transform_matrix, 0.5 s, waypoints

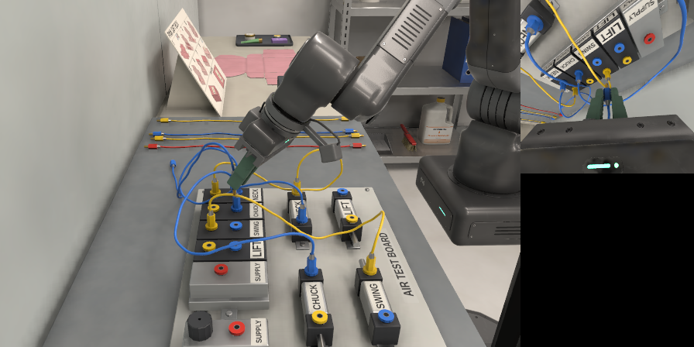R 588 224 161, 50 -18 -85, 47 88 9, 12. Base. Camera 571 898 524, -2 -88 -47, -100 2 0
matrix: -0.724 0.473 0.501 0.588 0.446 0.876 -0.184 0.224 -0.526 0.090 -0.846 0.161; gripper: 0.012
base: 0.000 0.000 0.000

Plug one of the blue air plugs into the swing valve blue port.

matrix: -0.762 0.363 0.536 0.587 0.299 0.932 -0.206 0.210 -0.574 0.003 -0.819 0.105; gripper: 0.000
